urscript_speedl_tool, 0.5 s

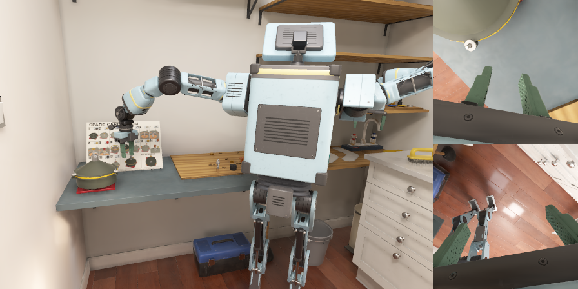R 787 242 1369, 0 100 0, 93 0 -38, 110. L -437 401 1297, 0 100 -1, 48 1 88, 40. Base. Camera 1359, 1 25 97, 100 -3 0

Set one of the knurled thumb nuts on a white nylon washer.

speedl(in_tool([0.000, 0.000, 0.000, 0.00, 0.00, 0.00]), a=5) # right
rq_move(0) # right
speedl(in_tool([-0.044, 0.239, 0.009, 0.00, 0.01, 0.28]), a=5) # left
rq_move(162) # left
set_base([0.000, 0.000, 0.000])
